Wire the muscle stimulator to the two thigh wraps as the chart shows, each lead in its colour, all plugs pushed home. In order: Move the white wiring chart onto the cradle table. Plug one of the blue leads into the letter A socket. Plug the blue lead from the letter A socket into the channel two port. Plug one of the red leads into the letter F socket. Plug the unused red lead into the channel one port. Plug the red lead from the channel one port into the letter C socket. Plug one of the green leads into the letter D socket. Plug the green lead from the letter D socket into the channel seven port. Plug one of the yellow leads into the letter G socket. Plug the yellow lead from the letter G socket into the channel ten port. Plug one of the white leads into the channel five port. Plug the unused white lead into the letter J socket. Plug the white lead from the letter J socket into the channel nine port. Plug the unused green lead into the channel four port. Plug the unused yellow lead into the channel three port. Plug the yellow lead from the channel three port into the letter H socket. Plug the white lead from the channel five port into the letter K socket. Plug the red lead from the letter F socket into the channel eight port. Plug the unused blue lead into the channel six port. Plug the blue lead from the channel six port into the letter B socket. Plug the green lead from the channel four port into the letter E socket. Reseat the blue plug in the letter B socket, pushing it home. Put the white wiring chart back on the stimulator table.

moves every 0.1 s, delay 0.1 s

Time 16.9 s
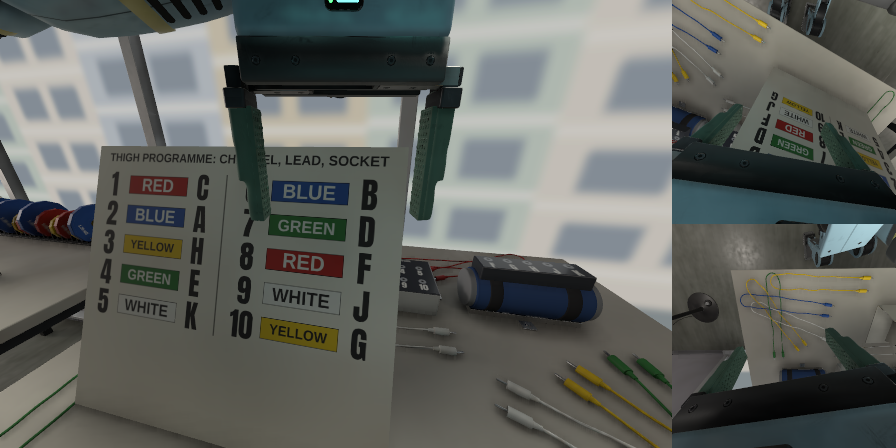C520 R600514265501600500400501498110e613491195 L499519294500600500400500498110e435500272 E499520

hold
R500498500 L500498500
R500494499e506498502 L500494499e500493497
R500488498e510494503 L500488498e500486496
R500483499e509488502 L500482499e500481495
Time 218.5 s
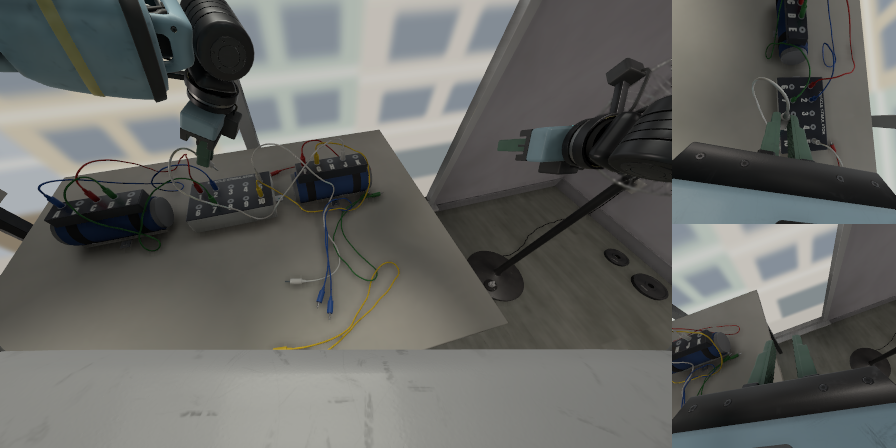C554 R584574346493559580600500509024e640536245 L434577338451587499499500600011e404515289 E500554

L503515517504531515500e506506505
L503520516506531514500
L504523514507531513500
L503526511509531512500
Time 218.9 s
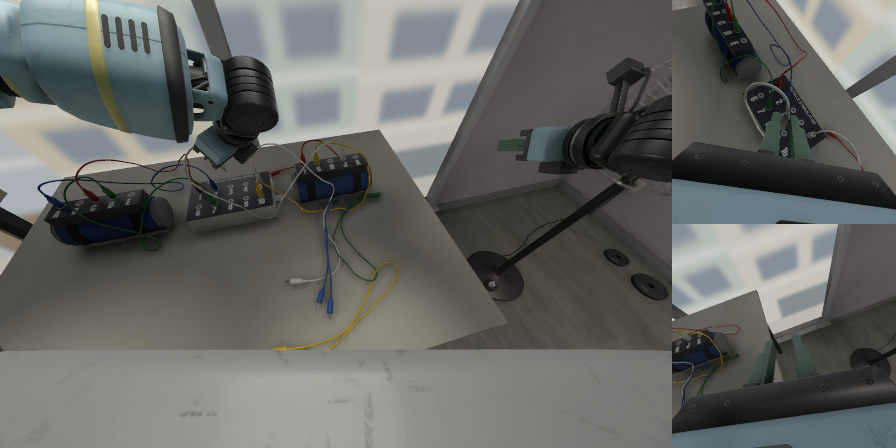C554 R584574346493559580600500509024e640536245 L435584347439571535550500586011e407517291 E500554

L503529508510530511500e485519501
L504533506510528509500e479533502
L504535505509521506500e482537503
L503533503506514503500e488537502
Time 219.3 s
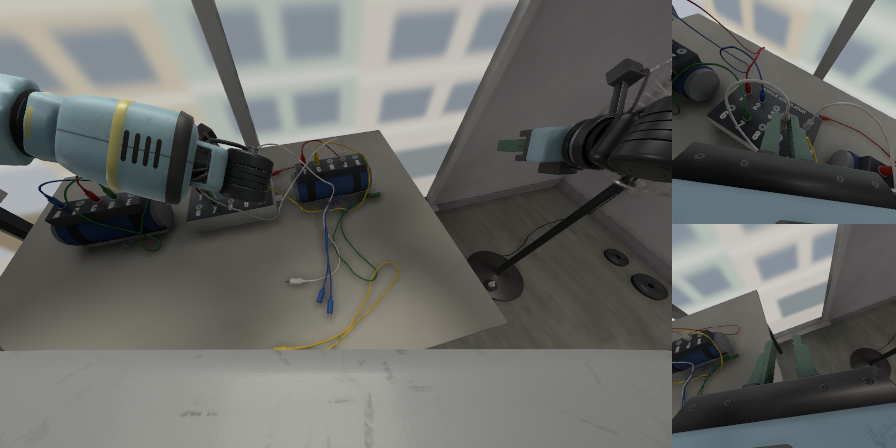C554 R584574346493559580600500509024e640536245 L437598350452555568582501558011e402526292 E500554

L502525502503507502500e494526502
L500515501e500515502
L500509500e500507501
L500502500e499501500
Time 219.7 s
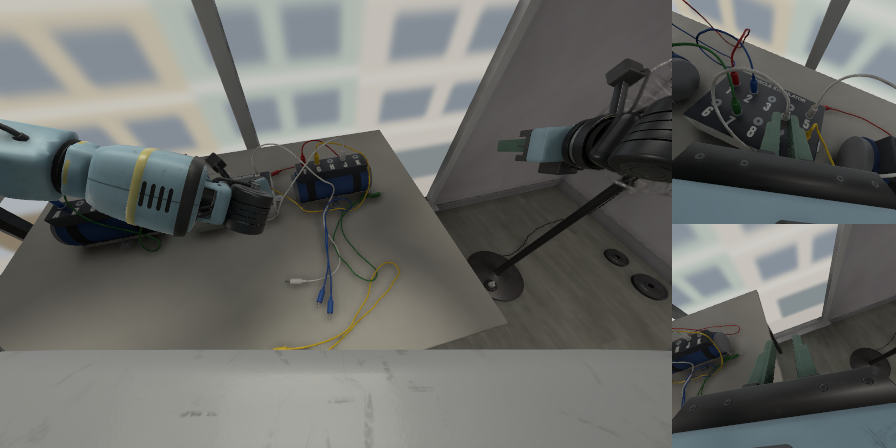C554 R585574346493559580600500509024e640536245 L437608351457551574587501550011e399537293 E500554

Le500499500
L500501499500500500500
hold
hold
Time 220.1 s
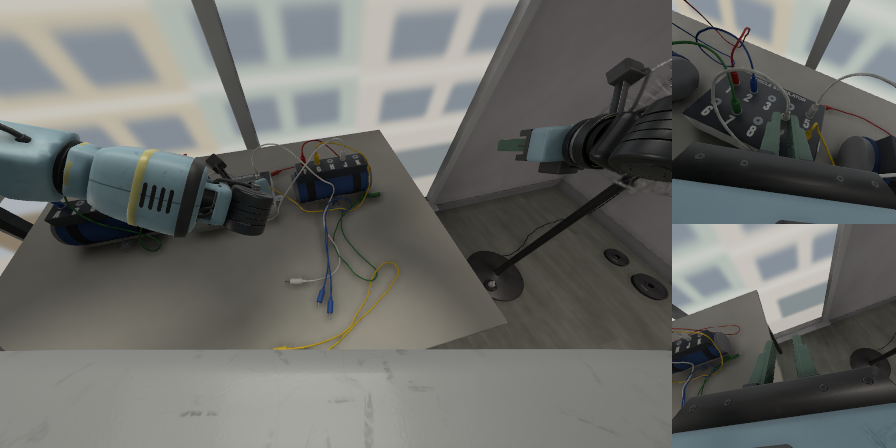C554 R584574346493559580600500509024e640536246 L437608351457551574587500550011e399538293 E500554

hold
L499501501
L499503502501500500500
L500504502
L500504502501500500500e498508500
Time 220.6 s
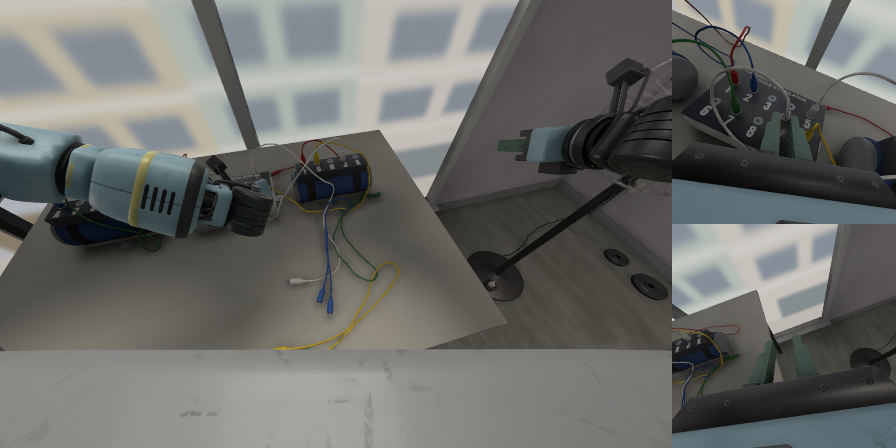C554 R584574346493559580600500509024e640536246 L437609351457550575587500550011e399538293 E500554

L500504502e496512499
L499504501e497511499
L499504501
L500505501
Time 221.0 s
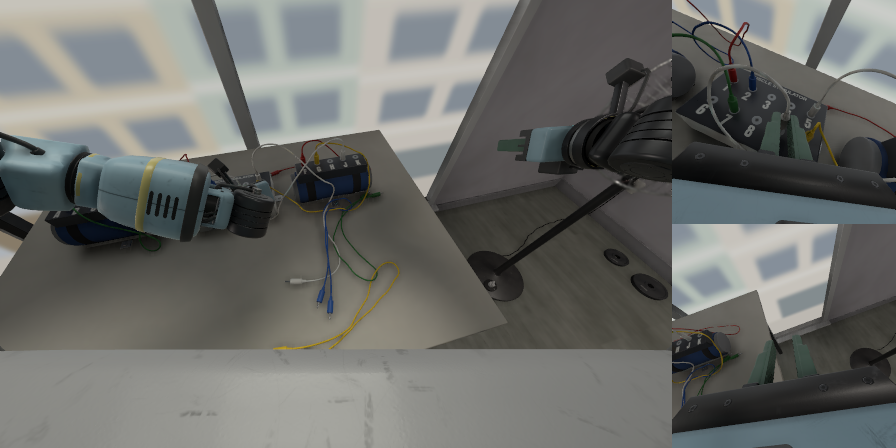C554 R585574346493559580600500509024e640536246 L437611352457550575586500550011e398542293 E500554

L500505500
L500507500500500500500
L500508501
L500508501
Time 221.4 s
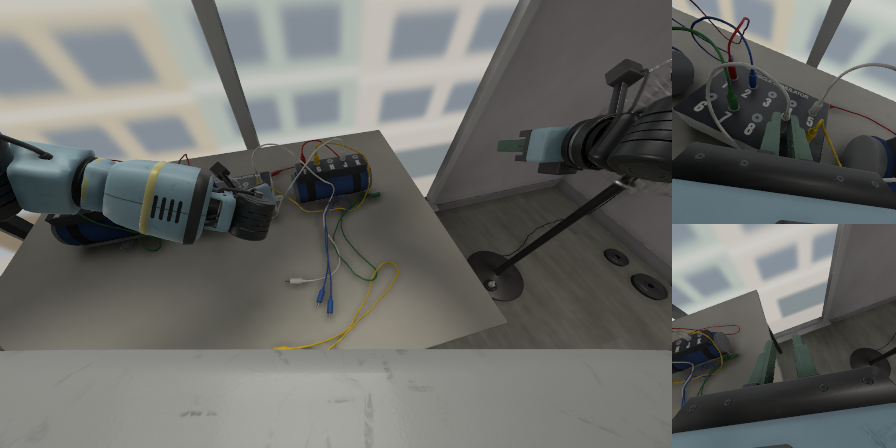C554 R584574346493559580600500509024e640536246 L437613352456550575586500550011e398544293 E500554

L500510501
L500512501
L500514501
L500514501
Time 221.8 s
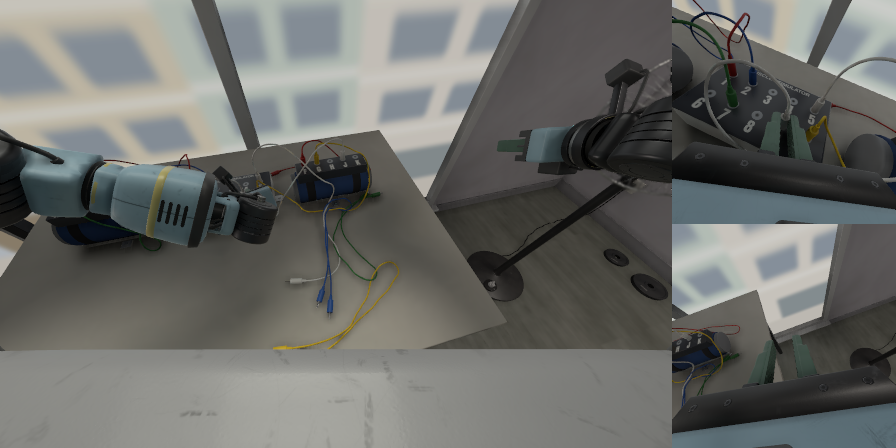C554 R584574347493559580600500509024e640536246 L437615353456548576586500551012e399546294 E500554

L500514501
hold
hold
hold
hold
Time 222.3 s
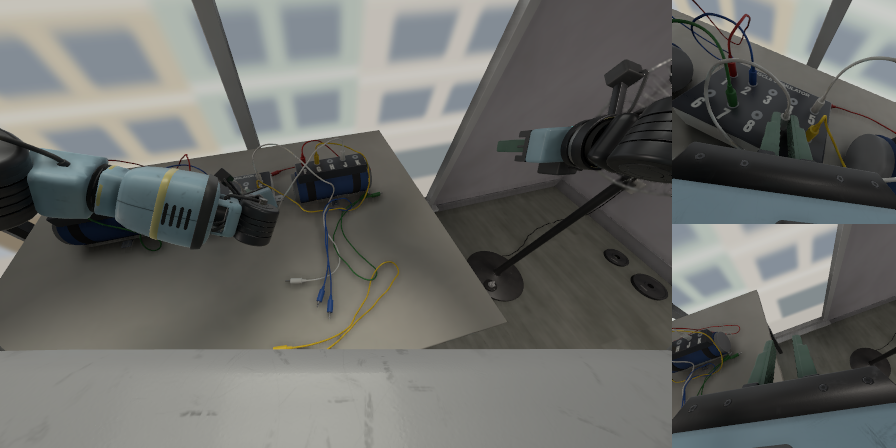C554 R584574347493559580600500509024e640536246 L437615353455546576586500551011e400546295 E500554

L500506501497500499500
L500499501
L500498501
hold
hold
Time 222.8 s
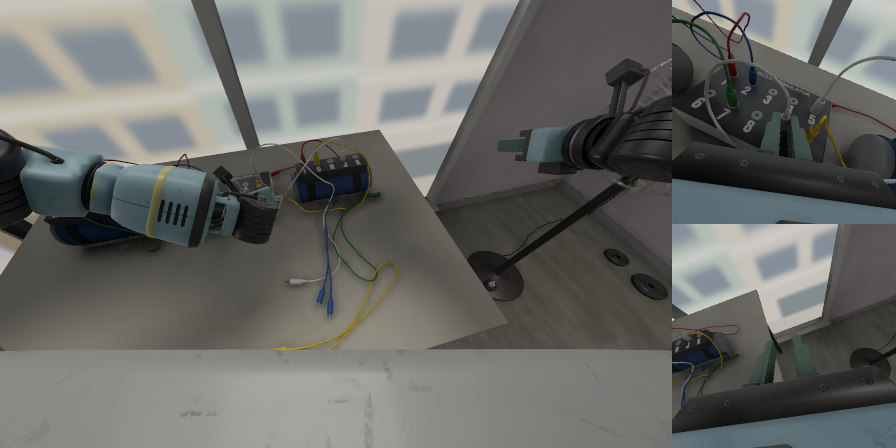C554 R584574346493559580600500509024e640536245 L437614352455549575586500551011e399545293 E500554

L500498500501500500500
hold
hold
hold
R492501500499501500493 L500498500501500500511
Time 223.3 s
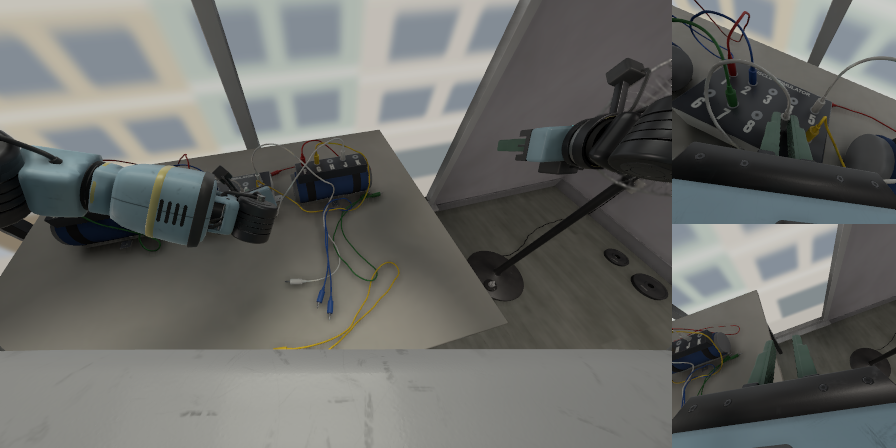C554 R584574346493559580600500509024e640536245 L437614352456549575586500551011e399545293 E500554

R480501501497501500500 L501497499
R464502503493502499500 L504496493
R453503504490504499500 L508492485499500500503
R446503504488506499500e460471553 L511477479499501500500
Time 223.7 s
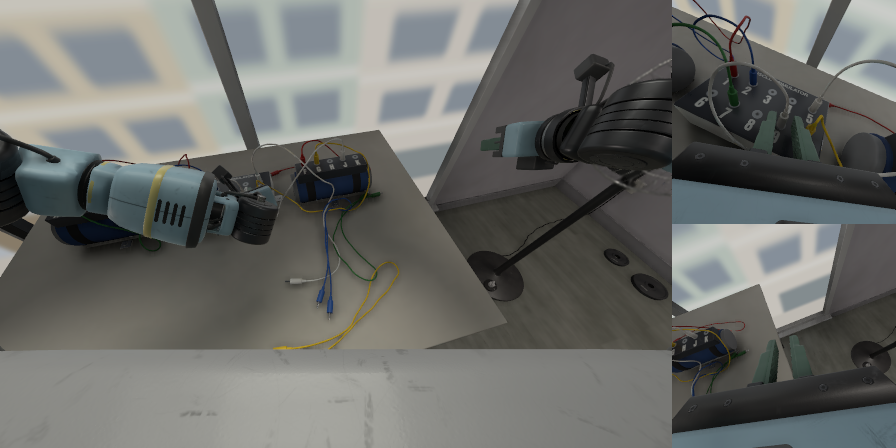C554 R573575347495565576600500506017e636532254 L438612350456548575586499551026e399545293 E500554

R443504503486506500500e452470552 L512461475499504500500e493474495
R443503503484506500500 L507448482498510499500e481463485
R443503502483507500500 L499442493497515499500
R442504502483507501500 L487444500496519499500
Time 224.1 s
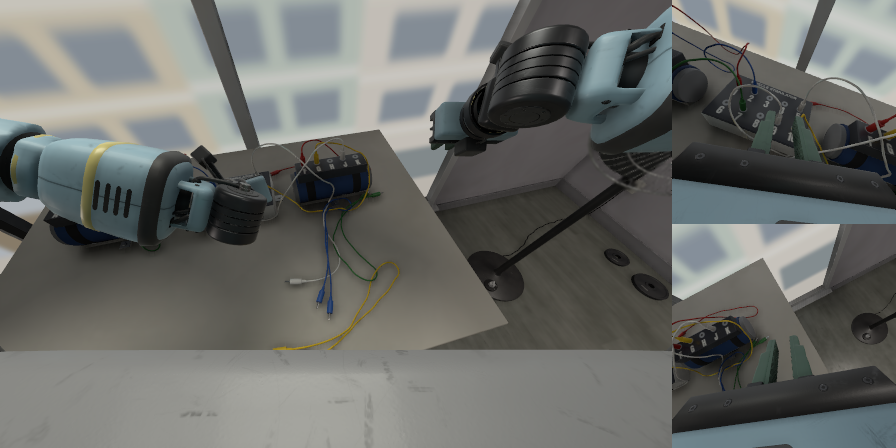C554 R548576349502580560600500497017e616519276 L442593342465551578591500541025e395534290 E500554

R442504502483507501500 L476449504496522499500
R443507502482507502500e439499530 L462463506496522500500
R444512501483507503500e441505525 L453477507497521500500
R449524501484507503500e445516522 L452488508498518499500e457526439
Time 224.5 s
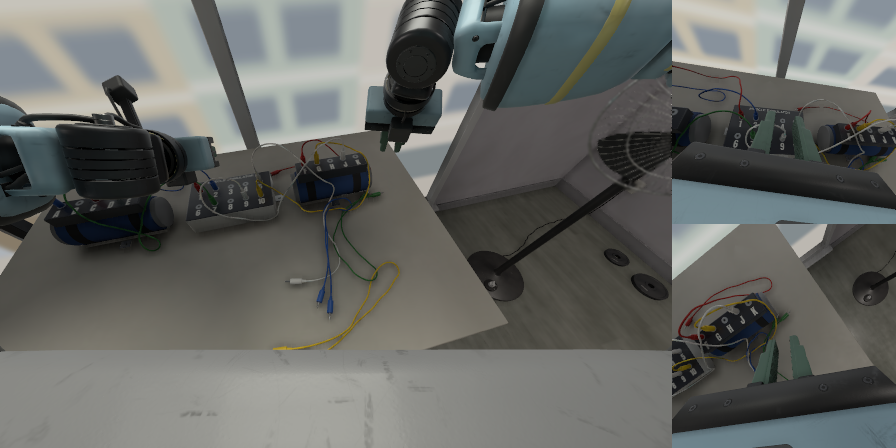C554 R523579350505593536599500486017e590517291 L429575344491556582599500511025e372525267 E500554

R456536501484506503500e451527519 L456495507498514500500e470531452
R468546501485506503500e461534515 L468499505499509501500e483522469
R479552500487506504500e472536511 L481499503500505501500e493512484
R488550500490505504500 L492499502
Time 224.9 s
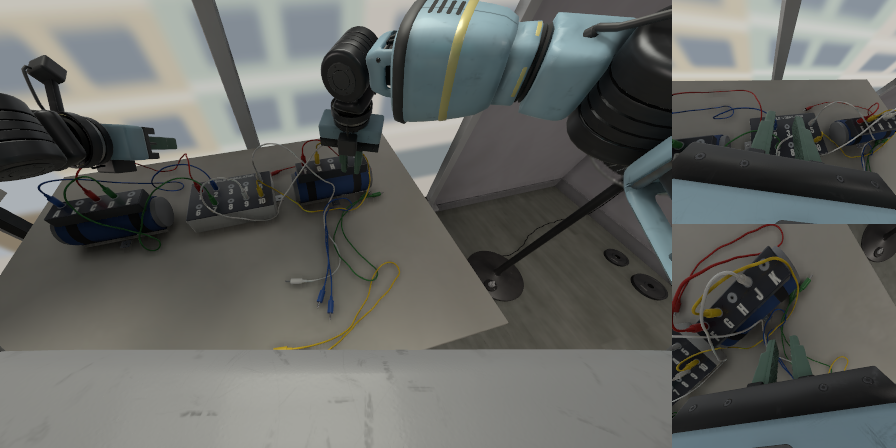C554 R506596349503599512597499476017e569528300 L413572346506558581600500493025e358535246 E500554

R493544500492503503500
R495531500495502502500
R497519500497501501500
R499508500
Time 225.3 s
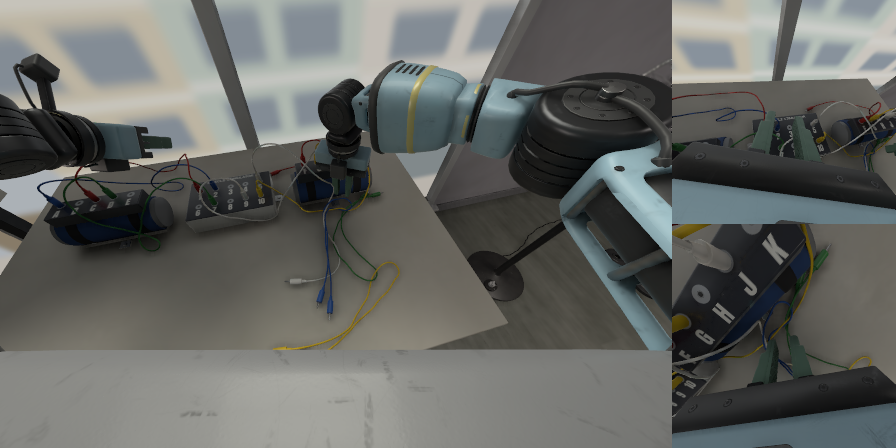C554 R503612349500600501596500471017e562541302 L412572346507558581600500492025e357536244 E500554

R500502500
hold
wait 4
R501500500
hold
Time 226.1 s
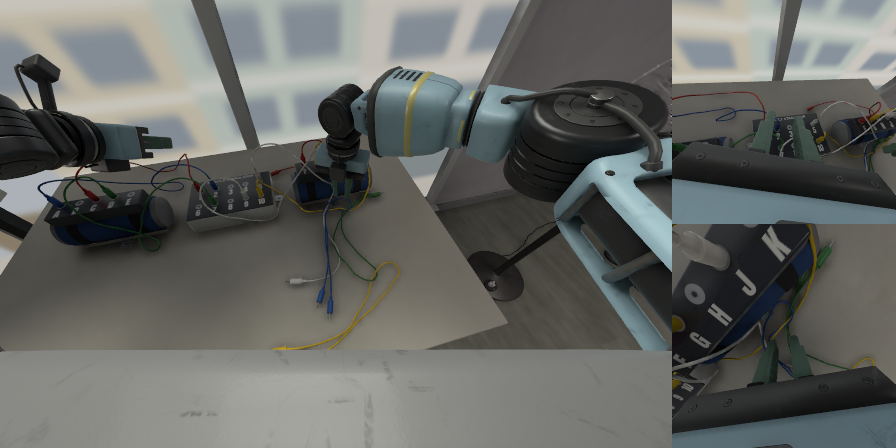C554 R502614349500600500596500471017e561542302 L412572346507558581600500492025e357536244 E500554

hold
hold
R499505497500500500506
R499511493500498500500
R499518488500496500500e502504501
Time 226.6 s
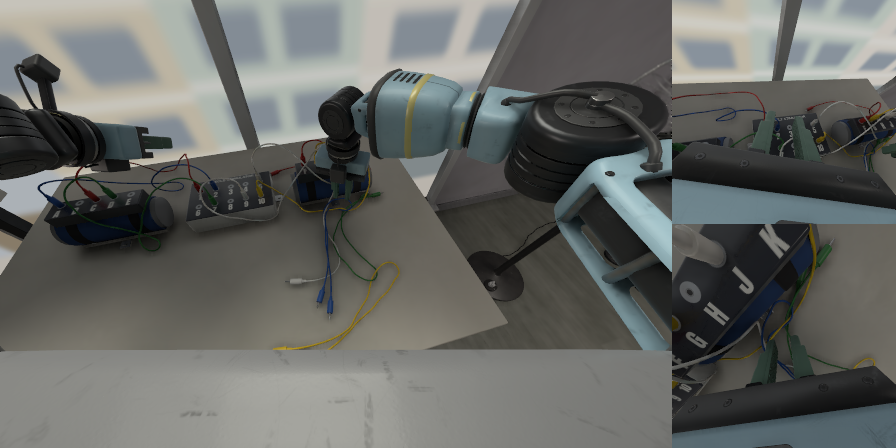C554 R502616348500600500596500472023e562543302 L412572346507558581600500492025e357536244 E500554

R498524485500494499500
R497526485500493500500
R497526487500494500500
R499523493
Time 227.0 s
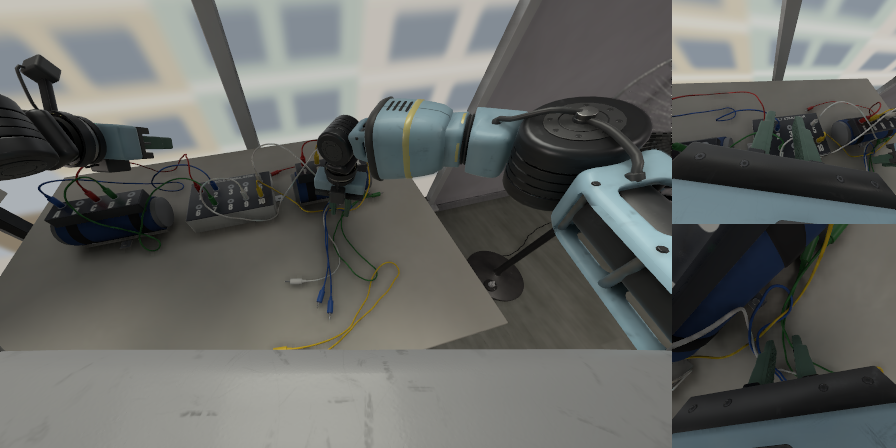C554 R501626342500600500598500481023e563546302 L412572346507558581600500492025e357536244 E500554

R500518497500499500500
R500513499
R500508500
hold
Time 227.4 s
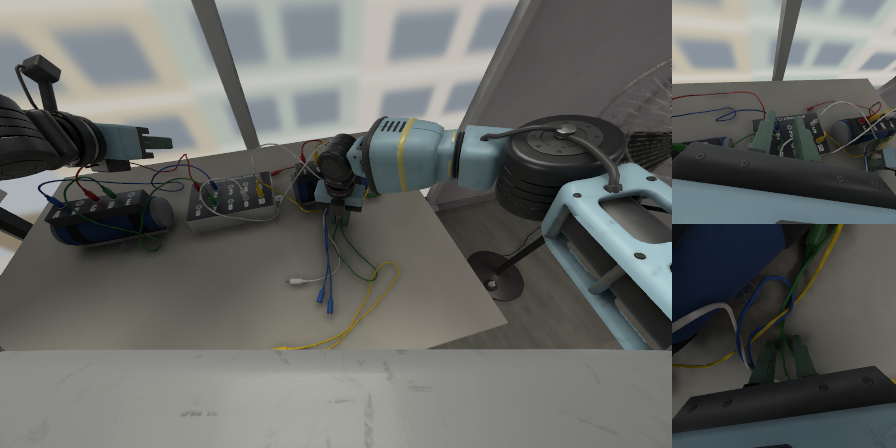C554 R501633340500600500598500482023e563551302 L412572346507558581600500492025e357536244 E500554

hold
R500502500500500500476
hold
hold
hold
